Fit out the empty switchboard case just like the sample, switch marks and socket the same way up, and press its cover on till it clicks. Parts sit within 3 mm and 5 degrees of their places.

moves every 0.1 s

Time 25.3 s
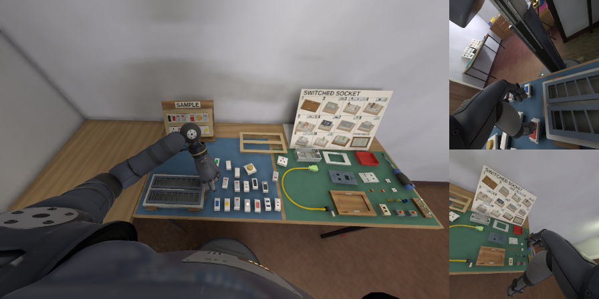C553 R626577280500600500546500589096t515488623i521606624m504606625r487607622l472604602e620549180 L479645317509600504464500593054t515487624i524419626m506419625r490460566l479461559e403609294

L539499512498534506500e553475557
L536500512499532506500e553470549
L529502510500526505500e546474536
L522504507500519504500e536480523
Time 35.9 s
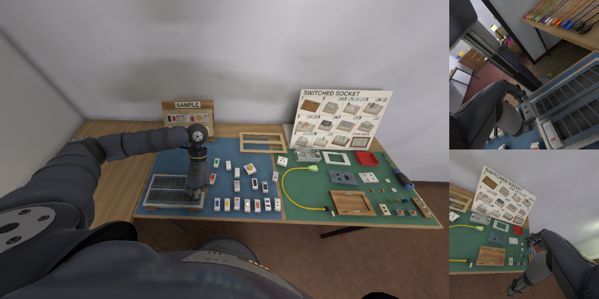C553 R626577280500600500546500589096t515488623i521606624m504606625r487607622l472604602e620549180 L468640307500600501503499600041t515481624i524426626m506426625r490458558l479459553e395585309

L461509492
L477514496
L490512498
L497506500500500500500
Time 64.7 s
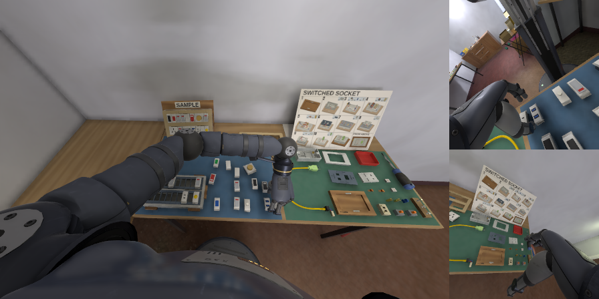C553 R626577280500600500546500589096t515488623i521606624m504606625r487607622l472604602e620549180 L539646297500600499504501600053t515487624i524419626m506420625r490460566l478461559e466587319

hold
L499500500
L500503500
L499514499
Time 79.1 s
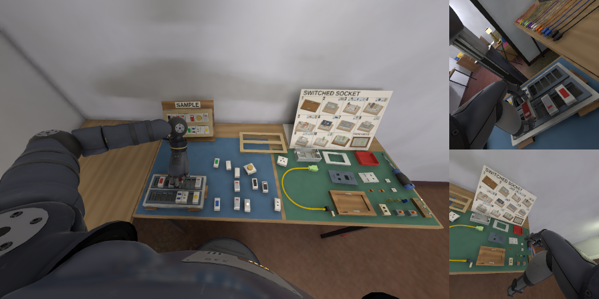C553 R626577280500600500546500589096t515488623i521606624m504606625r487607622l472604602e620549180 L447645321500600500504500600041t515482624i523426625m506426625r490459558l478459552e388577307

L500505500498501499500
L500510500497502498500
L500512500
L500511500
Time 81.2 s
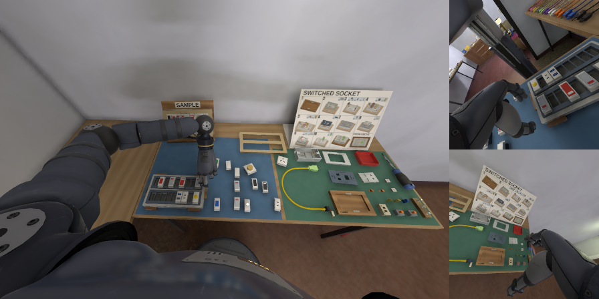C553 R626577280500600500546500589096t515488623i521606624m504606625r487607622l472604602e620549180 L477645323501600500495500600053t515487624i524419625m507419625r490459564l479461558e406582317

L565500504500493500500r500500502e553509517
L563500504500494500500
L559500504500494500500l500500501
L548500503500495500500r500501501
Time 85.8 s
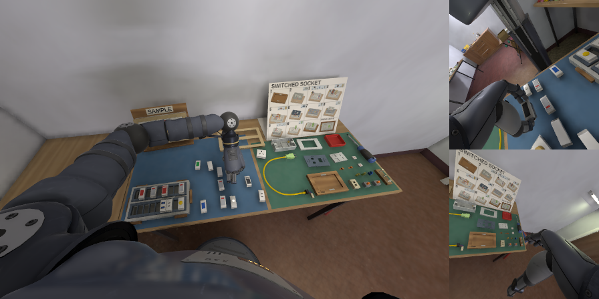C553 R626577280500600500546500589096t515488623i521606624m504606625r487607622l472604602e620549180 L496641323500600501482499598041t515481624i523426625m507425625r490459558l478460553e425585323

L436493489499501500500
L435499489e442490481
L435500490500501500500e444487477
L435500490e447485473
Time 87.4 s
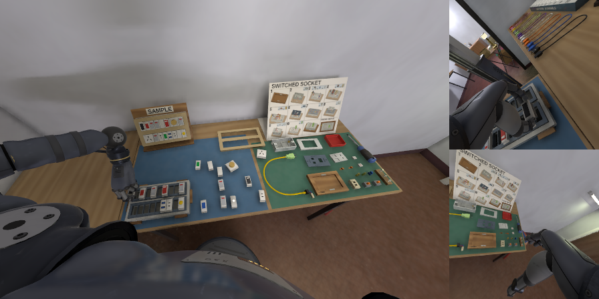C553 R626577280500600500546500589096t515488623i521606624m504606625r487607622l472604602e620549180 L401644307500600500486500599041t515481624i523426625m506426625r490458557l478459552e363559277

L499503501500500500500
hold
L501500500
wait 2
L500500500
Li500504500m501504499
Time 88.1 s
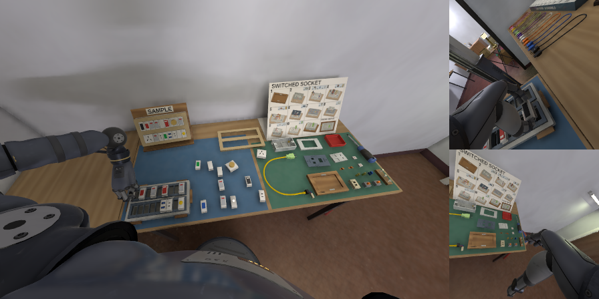C553 R626577280500600500546500589096t515488623i521606624m504606625r487607622l472604602e620549180 L401645307500600500486500599041t515481624i523426625m506426625r490458557l478459552e363559277

L500503500500500499500
L500509500499499498500
L500512500498498498500
L499511500
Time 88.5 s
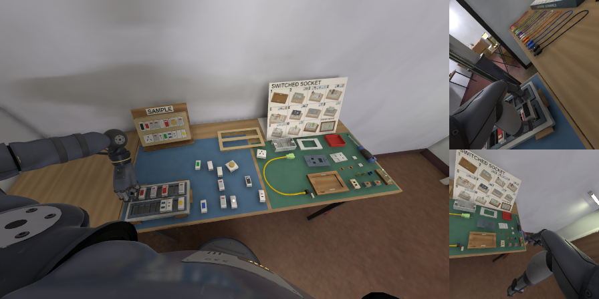C553 R626577280500600500546500589096t515488623i521606624m504606625r487607622l472604602e620549180 L401647308502600499485501599041t515482624i524426626m507426625r490458557l478459552e364560278

L499510500
L500511500
L501509499
hold
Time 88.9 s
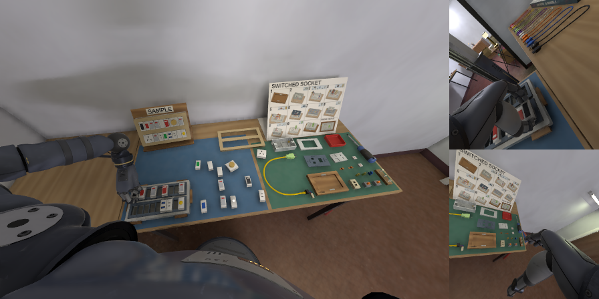C553 R626577280500600500546500589096t515488623i521606624m504606625r487607622l472604602e620549180 L401652307502600498485502599041t515482624i524426626m507426625r490458557l478459552e364562279

L499501500
hold
L500500500
L500502500t501496500i500502500m500502500
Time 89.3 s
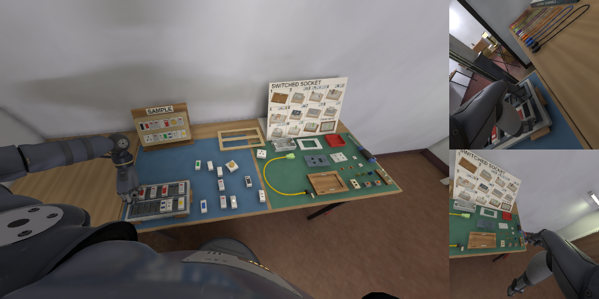C553 R626577280500600500546500589096t515488623i521606624m504606625r487607622l472604602e620549180 L401652307502600498484502599041t515482624i524426626m507426625r490458557l478459552e364562279

L500505500t501500500i500501500m500501500
L500506500t500501500i500498500m500498500
Lt500503500i500497500m500497500
L501493500t500504500i500496500m500495500
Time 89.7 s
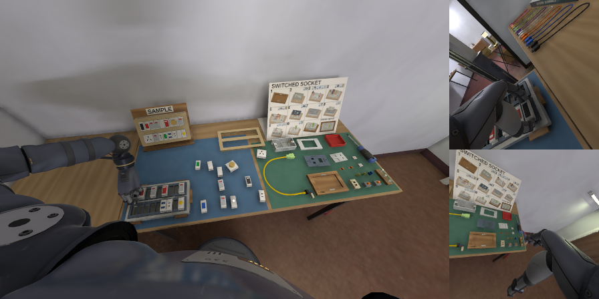C553 R626577280500600500546500589096t515488623i521606624m504606625r487607622l472604602e620549180 L401654307502600498484502599044t515484624i524425626m507424625r490458557l478459552e365563280

L503480500502500500500t500505500i500493500m500494500r500500502l500500502
L515474505502498500500t500503500i500495500m500496500l501502503
L535479512501495500500t500501500m499498500r500503504l501502503
L551488518500494500500r500503504l500501502e513513526
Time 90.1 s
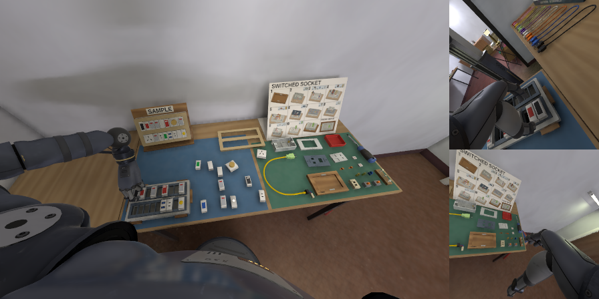C553 R626577280500600500546500589096t515488623i521606624m504606625r487607622l472604602e620549180 L405646309502600500482500598054t515488624i524419626m507419626r490458559l479460554e365562280

L557495521500493500500r500502504l500500502
L558499522500493500500
L558500520500493500500i500501500r500500502l500500502
L557500520500493500500
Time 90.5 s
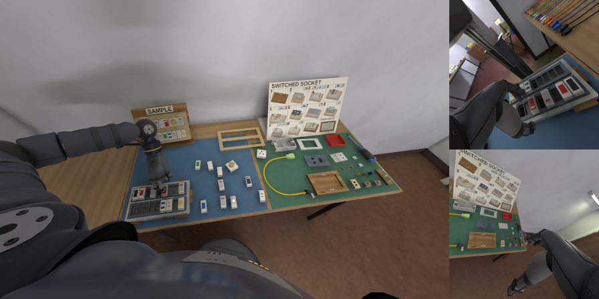C553 R626577280500600500546500589096t515488623i521606624m504606625r487607622l472604602e620549180 L432644318501600501472500596054t515488624i524419626m506419626r490461564l478461557e374570294

L557500520500493500500r500499501l500500502
L558500520500493500500r500499501
L558500520500493500500r500499501e537514530
L557500520500493500500l501500501e540509530
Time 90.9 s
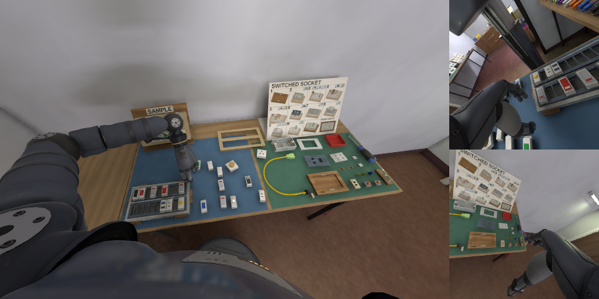C553 R626577280500600500546500589096t515488623i521606624m504606625r487607622l472604602e620549180 L457644327501600500462500592054t515488624i524419626m506419626r490460565l478461559e389578308

L557500520501493500500e542510527
L557500520501493500500e544511523
L557500520500492500500e546509521
L556500520500493500500
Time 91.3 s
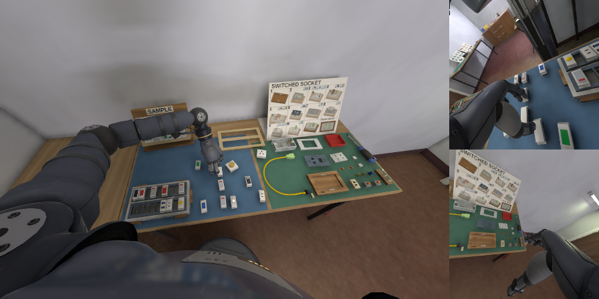C553 R626577280500600500546500589096t515488623i521606624m504606625r487607622l472604602e620549180 L482644336500600500452500588054t515488624i524419626m506419626r490460566l479461559e408582318

L553500519501494500500
L545501516501494500500
L534504511500495500500
L521505507
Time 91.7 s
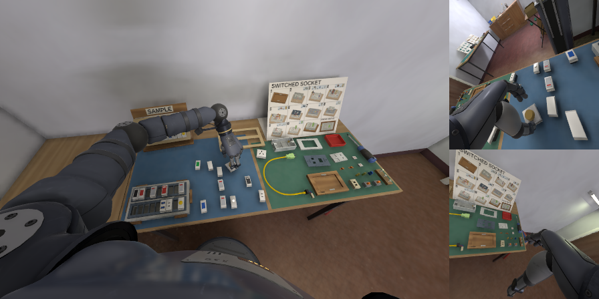C553 R626577280500600500546500589096t515488623i521606624m504606625r487607622l472604602e620549180 L501645342499600499445500583054t515488624i524419626m506419626r490460566l479461559e426584323

L508503503501499499500
hold
hold
hold
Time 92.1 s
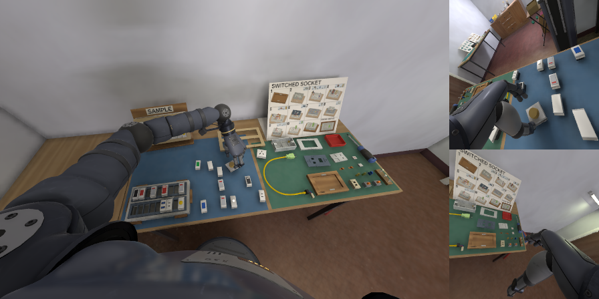C553 R626577280500600500546500589096t515488623i521606624m504606625r487607622l472604602e620549180 L503646343500600500444500583054t515488624i524419626m506419626r490460566l479461559e428585323

L499513501
L499526501
L499529500
L499521500e506505499
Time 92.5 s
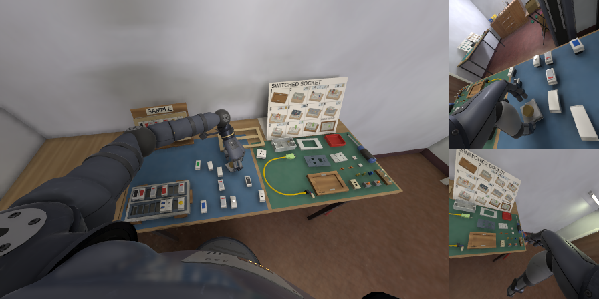C553 R626577280500600500546500589096t515488623i521606624m504606625r487607622l472604602e620549180 L503654343500600500444500583054t515488624i524419626m506419626r490460566l479461559e430588322

L499512500
hold
hold
hold
Lt500495500i500505500m500505500
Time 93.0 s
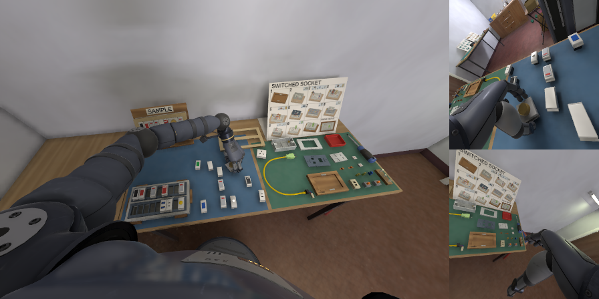C553 R626577280500600500546500589096t515488623i521606624m504606625r487607622l472604602e620549180 L503657343500600500444500583054t515488624i524419626m506419626r490460566l479461559e431589322

hold
Lt500495500i500506500m500505500
Lt500499500i500502499m500501499
Lt500494499i500503499m500502499r500500499l500500499
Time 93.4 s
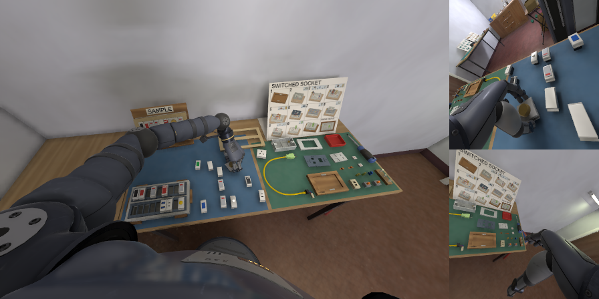C553 R626577280500600500546500589096t515488623i521606624m504606625r487607622l472604602e620549180 L503657343500600500444500583047t515485624i524424626m506423626r490460566l479461559e431589322

Lt501492499m500503499r500500497l500500497
Li499504500
Lm500504500r500500497l501500497
Lt500493500i499505500r500500497
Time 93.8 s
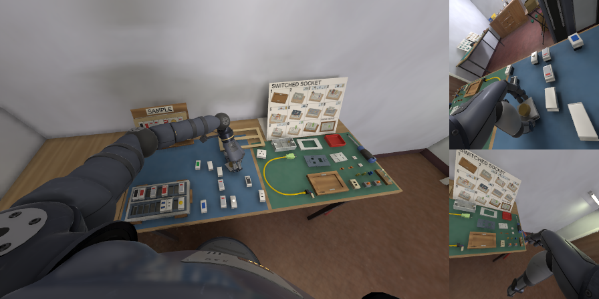C553 R626577280500600500546500589096t515488623i521606624m504606625r487607622l472604602e620549180 L503657343500600500444500583044t515483624i523424626m506424625r491460563l479461556e431589322

Ll500500498
L499493500t500492499m500504499r500500497l500500498
L499477500
L489464495500503500500t501492499i500505499m500504499r499499498l500499498
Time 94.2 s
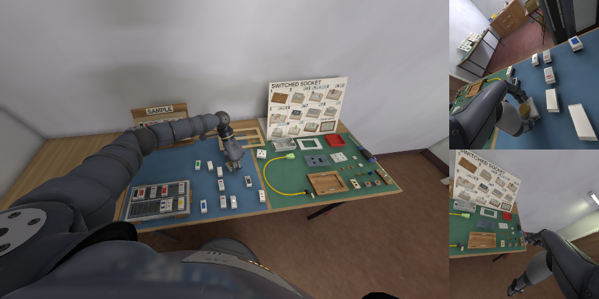C553 R626577280500600500546500589096t515488623i521606624m504606625r487607622l472604602e620549180 L502655343500600500444500583041t515481624i523426626m506425625r491460560l479460554e429587323

L471460486500506500500
L455469478500509500500
L444483473499511500500r500499499l500499499e449488488
L439494471499512500500e448489482
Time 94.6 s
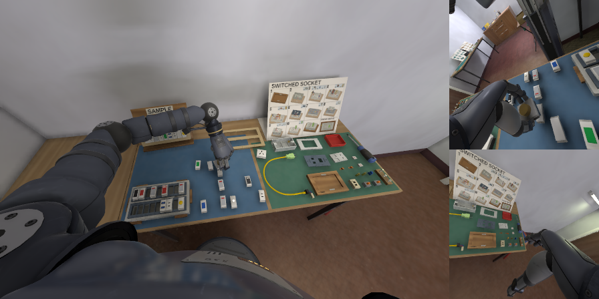C553 R626577280500600500546500589096t515488623i521606624m504606625r487607622l472604602e620549180 L486640335500600501454499589041t515482624i524426625m506426625r490459558l478459552e411581320

L438499471499513500500
L438500471499513501500
L439501470499513501500
L440501471499512500500
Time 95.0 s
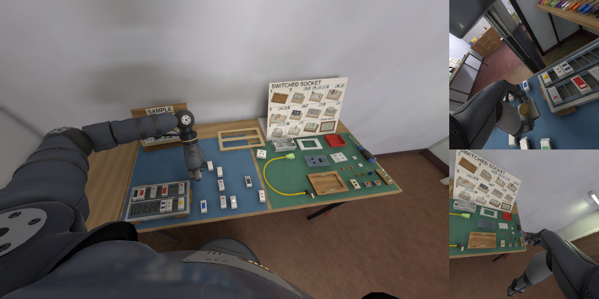C553 R626577280500600500546500589096t515488623i521606624m504606625r487607622l472604602e620549180 L463640325500600501469499595041t515482624i524426625m506426625r490458558l478459552e390577309

L442502472499512500500
L452506477500510501500
L468513485500507501500
L483514492
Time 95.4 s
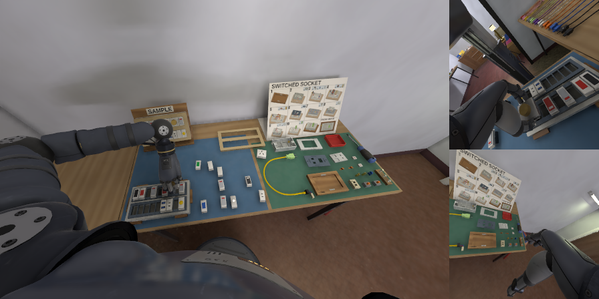C553 R626577280500600500546500589096t515488623i521606624m504606625r487607622l472604602e621549180 L440643314500600501485499599041t515482624i524426625m506426625r490458558l478459552e378573298

L493509498499501500500
L499504500
hold
hold
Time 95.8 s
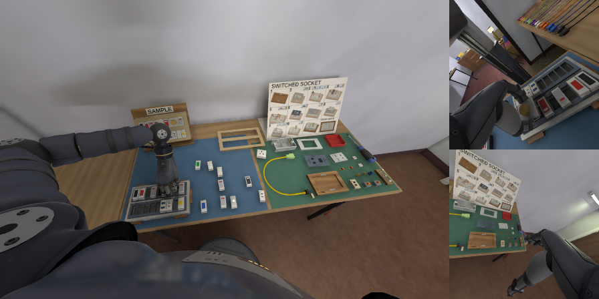C553 R626577280500600500546500589096t515488623i521606624m504606625r487607622l472604602e620549180 L438645313500600500486500599041t515482624i524426625m506426625r490458558l478459552e377573297

hold
L500505500499499499500
L500510499498497498500
L500512499
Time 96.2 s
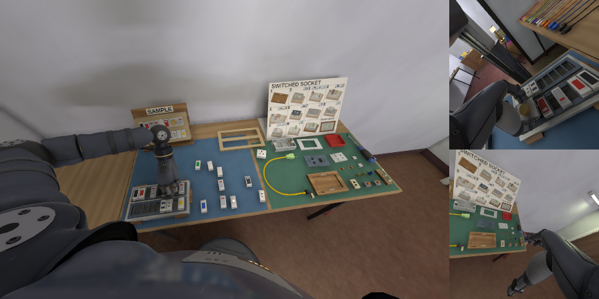C553 R626577280500600500546500589096t515488623i521606624m504606625r487607622l472604602e620549180 L438648312502600498484502599041t515482624i524426625m506426625r490458558l478459552e377574297

L500511499e501500502
L500511500
L500510500
hold
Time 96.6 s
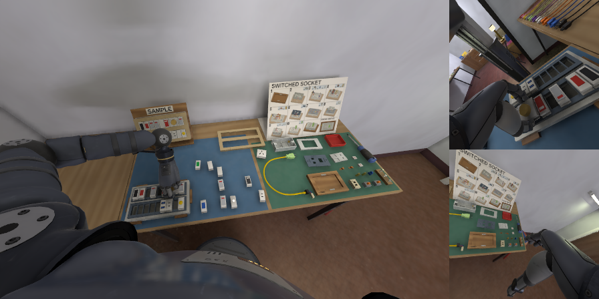C553 R626577280500600500546500589096t515488623i521606624m504606625r487607622l472604602e620549180 L438652313502600498484502599041t515482624i524427625m506426625r490458558l478459552e378575298

L500502499
hold
hold
L500504500t501494500i500502500m500503500r500499500
L500507500t500498500i500501500m500501500r500499500
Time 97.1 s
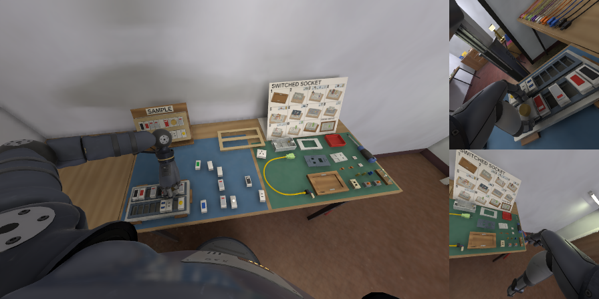C553 R626577280500600500546500589096t515488623i521606624m504606625r487607622l472604602e620549180 L438653312502600498484502599041t515482624i524427625m506426625r490458557l478459552e378575298

Lt500501500i500499500m500499500r500501500
L500499500t500502500i500498500m500498500r500501500
L501487500501500500500t500503500i500496500m500496500
L507475499502500500500t500504500i500496500m500495500
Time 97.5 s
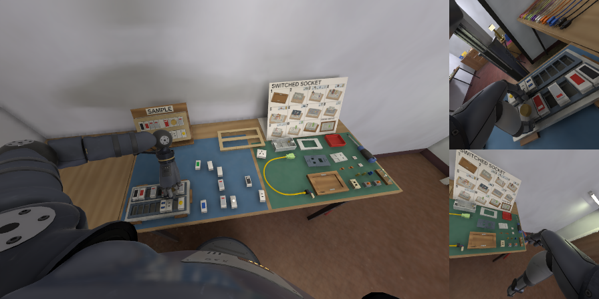C553 R626577280500600500546500589096t515488623i521606624m504606625r487607622l472604602e620549180 L439652312502600499484502599045t515484625i524424626m506424626r490459558l478459552e378575298

L527476498502502500500i500495500r500500502l500500502
L547484497501503500500m500497500l500501503
L559492496500503501500r500501506l500501503
L562497497500503501500l501503504e543517532
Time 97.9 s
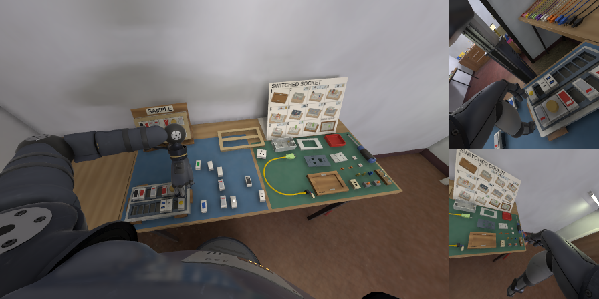C553 R626577280500600500546500589096t515488623i521606624m504606625r487607622l472604602e620549180 L455644311501600500487500599053t515487625i524420626m506419626r490459561l478460555e387578306

L562500497500503500500r500500504l501502503e548516530
L561500496500503500500r500500502l501501503e551515527
L561500496500503500500r500500502e554515523
L561500496500503500500e556512520
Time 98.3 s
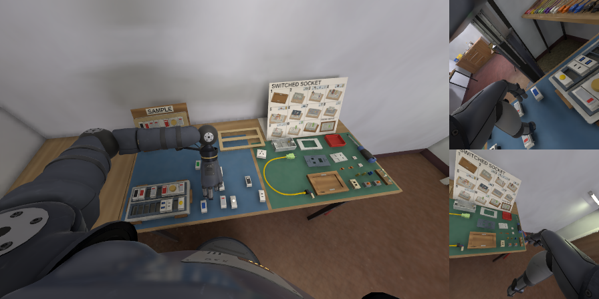C553 R626577280500600500546500589096t515488623i521606624m504606625r487607622l472604602e620549180 L482644310500600500492500600053t515487625i524419626m506419626r490460565l479461558e409585317

L562500496500503500500l500499501
L562500496500503500500
L561500496500503499500l500500501
L560500496500504499500
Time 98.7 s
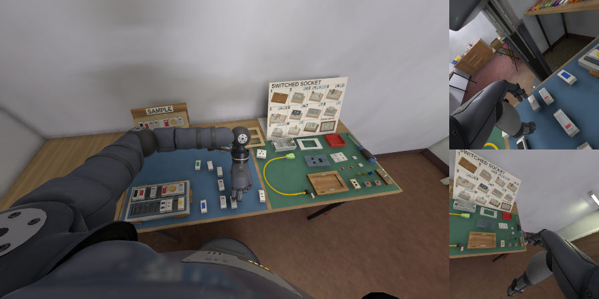C553 R626577280500600500546500589096t515488623i521606624m504606625r487607622l472604602e620549180 L508644308500600500496500600053t515487625i524419626m506419626r490460566l479461559e434589322

L557500496501504500500e560498500
L553500496501503500500e556496496
L543502497e545498493
L530505497500501499500e532501492
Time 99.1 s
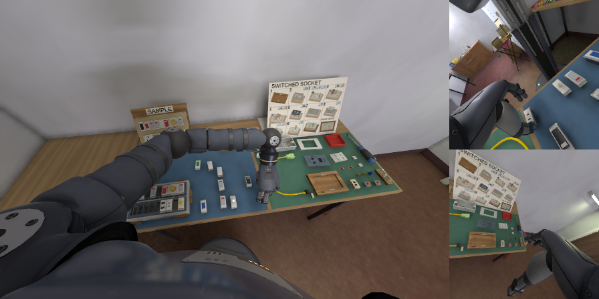C553 R626577280500600500546500589096t515488623i521606624m504606625r487607622l472604602e620549180 L528645306499600500501500600053t515487625i524419625m506419626r490460566l479461560e458588321

L515505499e516500496
hold
hold
hold
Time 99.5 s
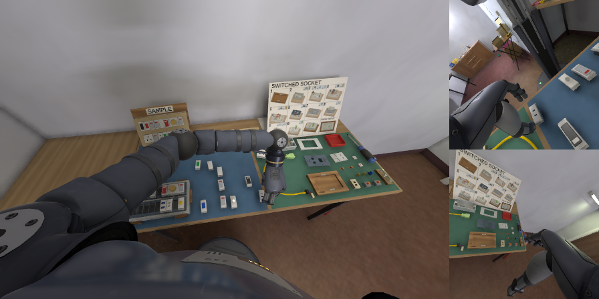C553 R626577280500600500546500589096t515488623i521606624m504606625r487607622l472604602e620549180 L534646306500600500501500600053t515487625i524419626m506419626r490460566l479461560e462588320

L499513500
L499526499
L499528499
L500521500
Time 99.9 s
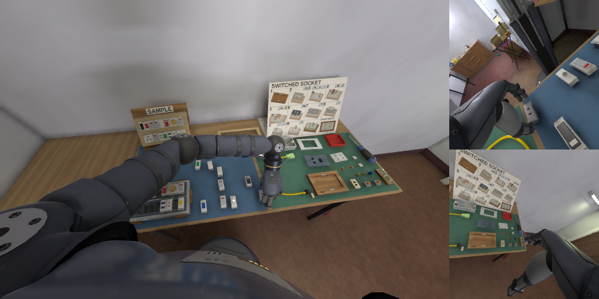C553 R626577280500600500546500589096t515488623i521606624m504606625r487607622l472604602e620549180 L534654306500600500501500600053t515487625i524419626m506419626r490460566l479461560e463591317

L500511500
hold
L500500500
hold
Lt500496500i500504500m500505500
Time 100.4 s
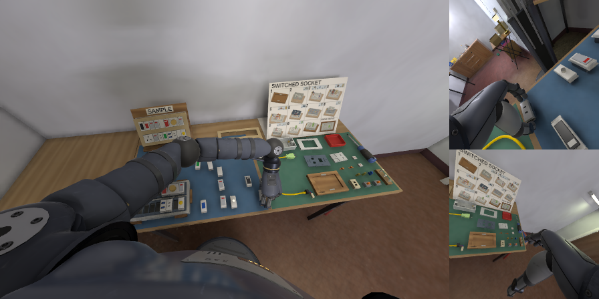C553 R626577280500600500546500589096t515488623i521606624m504606625r487607622l472604602e620549180 L534657306500600500501500600053t515487625i524420626m506419626r490460566l479461560e464593316

Lt500495500i500505500
Lt500495500i500505500m500505500
Lt500499500i500501500m500501500
Lt500494499i500502499m500503499r500500499l500500499
Lt501492499i499503500r500500497l501500497
Lt501492499i499504500m500504499
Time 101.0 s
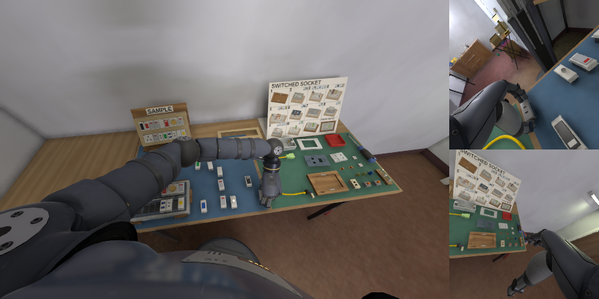C553 R626577280500600500546500589096t515488623i521606624m504606625r487607622l472604602e620549180 L534657306500600500501500600047t515484624i524423625m507423625r490460565l479461559e464593316

Lm500504499r500500497l501500497
Lt500493499i500505499m500505499r500500497l500500497
Lr500500497
L499499500
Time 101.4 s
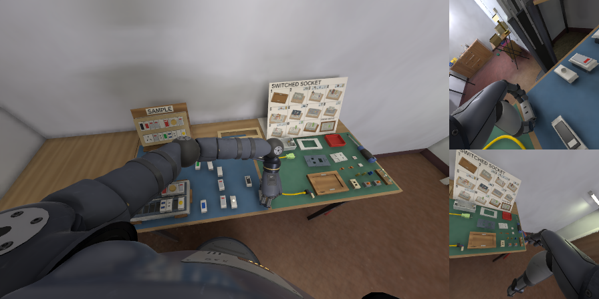C553 R626577280500600500546500589096t515488623i521606624m504606625r487607622l472604602e620549180 L534657306500600500501500600044t515483624i524424625m507424625r490460561l479461555e464593317

L499487500t500493500r500499498l500499498
L497473500500499500500
L484463499t501493500i500503500m500503500r499499498
L466463497500499500500e461486516
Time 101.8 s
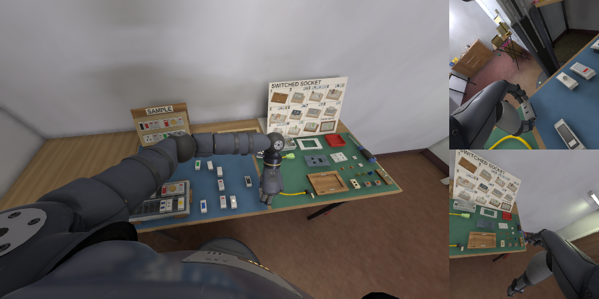C553 R626577280500600500546500589096t515488623i521606624m504606625r487607622l472604602e620549180 L531647306500600500500500600041t515482625i524426625m507425625r490459559l479460553e458590320

L451474495500498500500t501493499i500505500m500505499r500499499l500499499e447490513
L443486494e440496507
L439495493499498501500e438500500
L438499493499498501500t500492498e438498495
